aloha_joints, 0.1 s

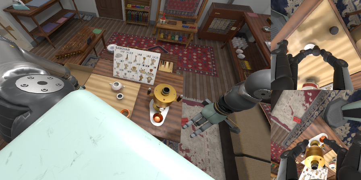R joints 106 33 -115 122 -69 4 18, 422 -139 342, -1 0 -100, -94 35 1, 40, tips 0 -30 145, 23 103 129, 0 28 147, -23 102 129. L joints 53 88 -118 84 -24 4 -26, 211 635 77, 1 -1 -100, 43 90 0, 19, tips 0 20 144, 23 -82 143, 0 -17 146, -23 -79 145. Torso joints 903. Base. Head 35 58. Camera 106 39 874, 43 30 -85, 57 -82 0
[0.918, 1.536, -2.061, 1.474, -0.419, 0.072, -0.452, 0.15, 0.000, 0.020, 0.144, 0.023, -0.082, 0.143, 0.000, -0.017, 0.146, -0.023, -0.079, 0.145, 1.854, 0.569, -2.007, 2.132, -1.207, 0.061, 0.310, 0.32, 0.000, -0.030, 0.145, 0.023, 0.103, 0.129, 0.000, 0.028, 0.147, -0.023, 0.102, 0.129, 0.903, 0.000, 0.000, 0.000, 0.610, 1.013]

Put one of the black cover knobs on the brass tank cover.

[0.974, 1.572, -1.982, 1.637, -0.555, -0.049, -0.407, 0.04, 0.000, 0.008, 0.140, 0.023, -0.082, 0.144, 0.000, 0.002, 0.139, -0.023, -0.078, 0.145, 1.854, 0.570, -2.007, 2.132, -1.207, 0.061, 0.309, 0.32, 0.000, -0.030, 0.145, 0.023, 0.102, 0.129, 0.000, 0.028, 0.146, -0.023, 0.102, 0.129, 0.903, 0.000, 0.000, 0.000, 0.610, 1.013]
